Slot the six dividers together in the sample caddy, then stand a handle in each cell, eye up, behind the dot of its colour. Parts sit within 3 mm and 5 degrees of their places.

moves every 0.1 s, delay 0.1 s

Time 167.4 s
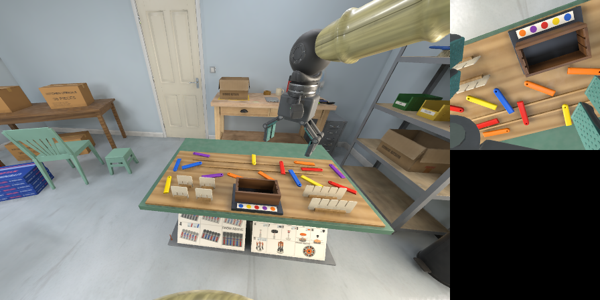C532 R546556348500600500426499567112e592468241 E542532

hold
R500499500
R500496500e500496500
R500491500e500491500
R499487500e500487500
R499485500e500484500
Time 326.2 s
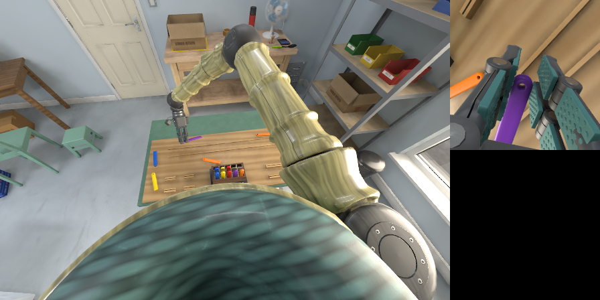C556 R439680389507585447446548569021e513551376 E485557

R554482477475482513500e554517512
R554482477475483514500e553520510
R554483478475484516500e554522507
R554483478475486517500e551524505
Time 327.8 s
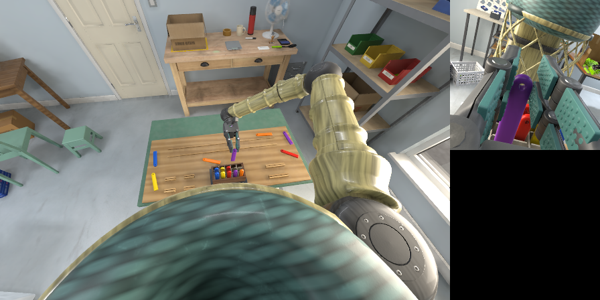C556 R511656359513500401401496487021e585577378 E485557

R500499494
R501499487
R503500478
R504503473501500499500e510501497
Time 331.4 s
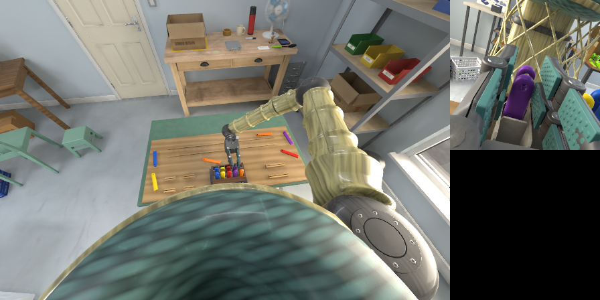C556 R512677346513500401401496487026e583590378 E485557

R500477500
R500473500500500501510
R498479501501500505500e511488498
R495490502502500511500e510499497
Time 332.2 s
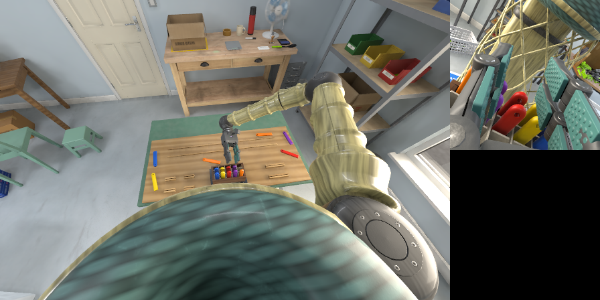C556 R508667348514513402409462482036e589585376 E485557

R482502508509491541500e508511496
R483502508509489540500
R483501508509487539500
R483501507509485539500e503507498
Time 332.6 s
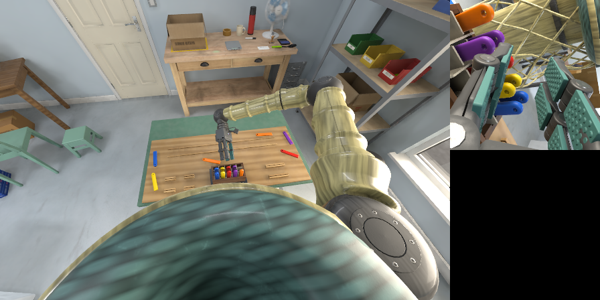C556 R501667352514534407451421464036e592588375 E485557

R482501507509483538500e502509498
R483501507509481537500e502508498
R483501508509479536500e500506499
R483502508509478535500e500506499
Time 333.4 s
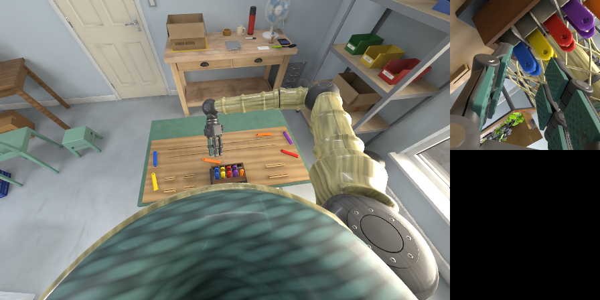C556 R486668360510571431568444453036e592593374 E485557

R482501508511469527500e496502501
R483501508511468526500e495502501
R483501508511466524500e494501502
R483501508512465522500e493501502
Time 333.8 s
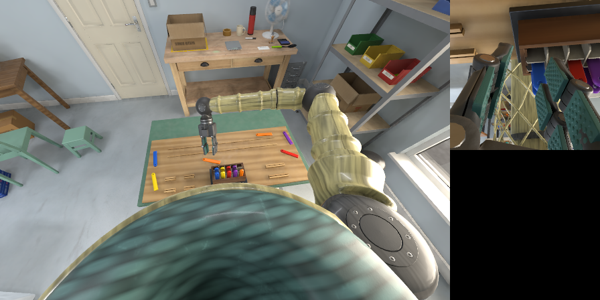C556 R478669364507585448598484488036e589595375 E485557

R482501508512464520500e491499503
R482500509512463518500e491498503
R483503508513463515500e491498503
R483508509513462514500e489499503
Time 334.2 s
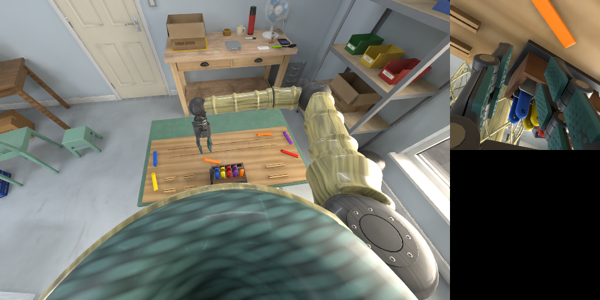C556 R471670367505595468590510542036e586595376 E485557

R484519508513461511500e488502503
R486531507513461509500e488507502
R490540505512465507500e490512500
R494542503511469505500e492513499
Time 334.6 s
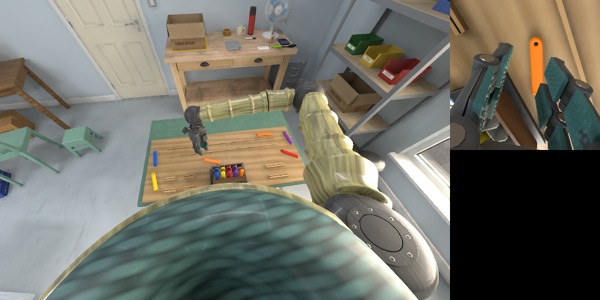C556 R464680371502599489550509586036e580596377 E485557

R498533501508478503500e495510499
R500521500505487501500e498507499
R500509500503494501500e499504499
R500503500
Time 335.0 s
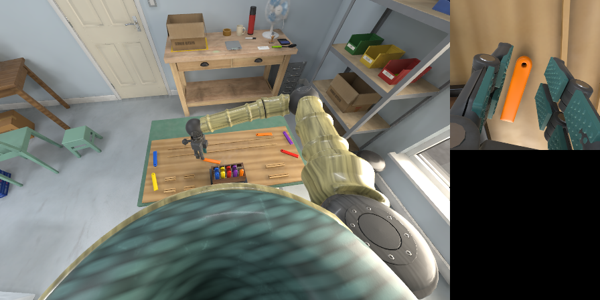C556 R463692371500600499522501597036e577600377 E485557

hold
hold
R500505500
R500511500
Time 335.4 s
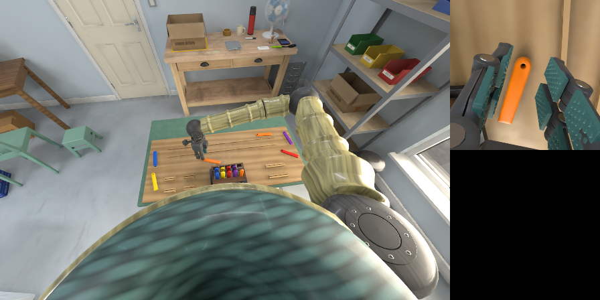C556 R463692372499600500522500598036e578600377 E485557

R499520500
R499526500e493513498
R500525500500500499500e496516497
R500519500e497513497
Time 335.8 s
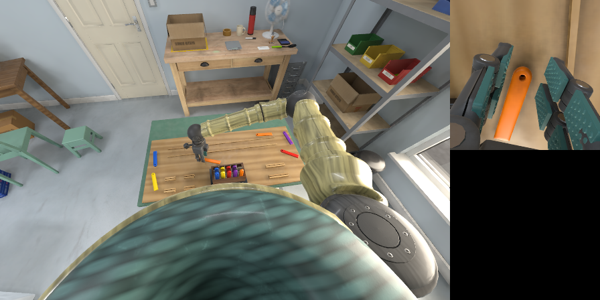C556 R463702372500600500522500598036e576604376 E485557

R500510500
R500503500
R500501500500500500490
R500501500500500500464
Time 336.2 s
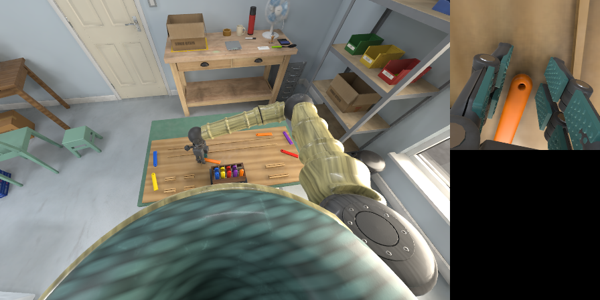C556 R463706372500600500522500598036e575607376 E485557

hold
hold
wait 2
R499494499
R499486499
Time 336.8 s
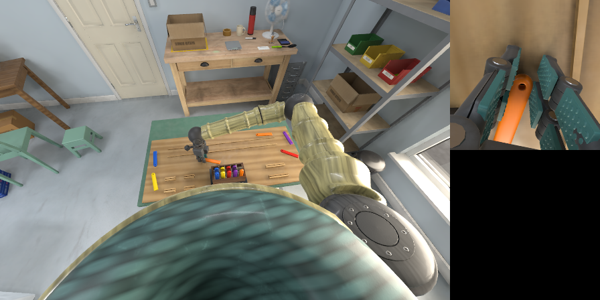C556 R463706372500600500522500598021e575607376 E485557

R500472500e505486503
R501462500500501500500e508482503
R502458499498505500500e508480503
R504461498496510499500e508482502
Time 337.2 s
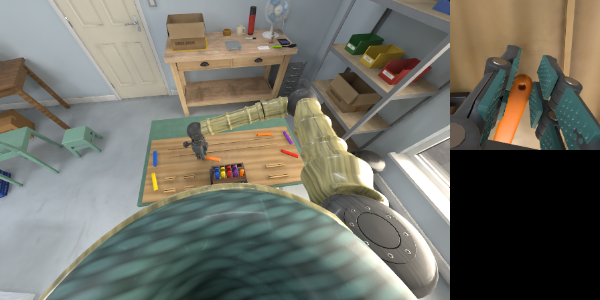C556 R463694372500600500523500597021e577601377 E485557

R508471498493518497500e510490500
R512483497490527496500e512500497
R515490496488534494500e513504496
R517491496487538492500e514505495
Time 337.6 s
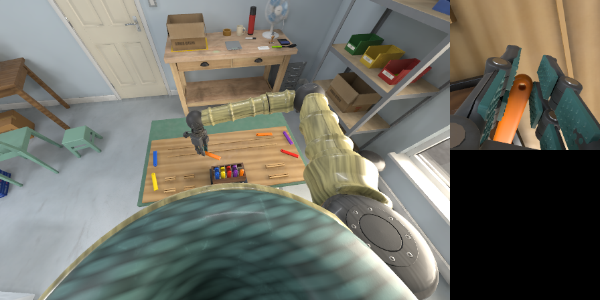C556 R467682371502600491548508587021e582597377 E485557

R518492496487539489500e513502496
R518491496487539487500e512501496
R518491496487538485500e512501496
R518492496487537483500e510499497
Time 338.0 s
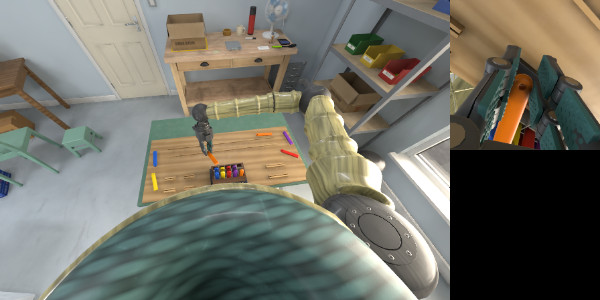C556 R474678369505595470589510544021e588598375 E485557

R518492496488536481500e508498498
R517491496488536479500e508497498
R517491496488534477500e505496499
R518491496489532475500e505495499
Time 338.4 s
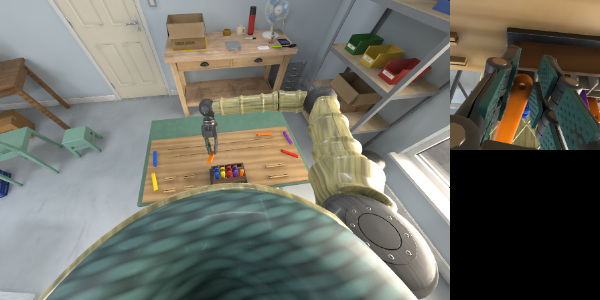C556 R482674367507586449598486489021e592597373 E485557

R518491496489531473500e505496499
R518491496489530472500e504494500
R518491496490529469500e502492501
R517491496490527468500e504492500
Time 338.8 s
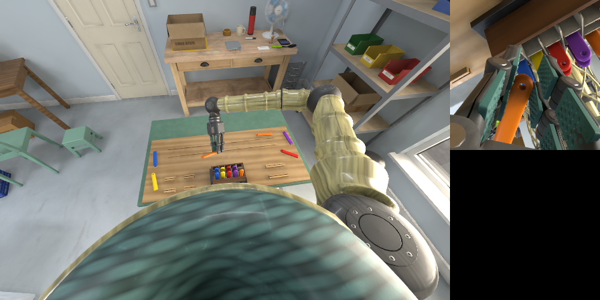C556 R490670365509572431570446453021e595595373 E485557

R517491496490525467500e501492501
R518491497490523466500e501492501
R518491497490521464500e501491501
R518491496490520463500e499490502
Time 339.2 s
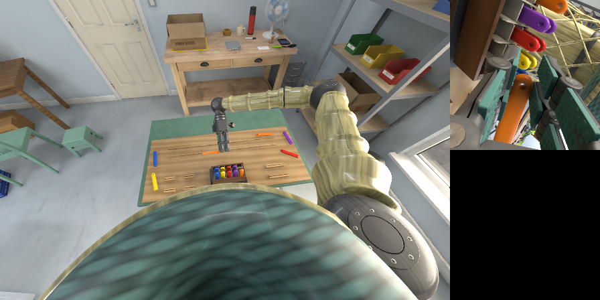C556 R498666364511555417514417447021e596591373 E485557

R517491496491518462500e499489502
R517490497491515461500e498489502
R517490496491513460500e496488503
R517491496491511460500e496487503
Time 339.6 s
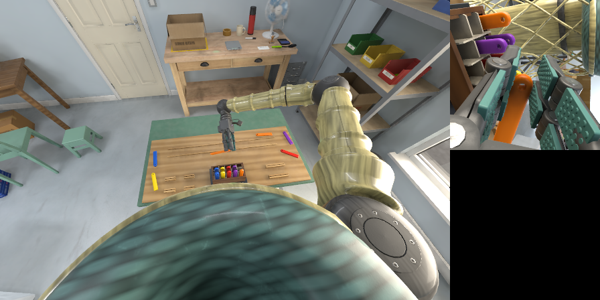C556 R506662362513535407452420464021e596586374 E485557

R518491497491509459500e495488503
R517490497491507459500e494488503
R516491497492504463500e494488503
R513493498493502468500
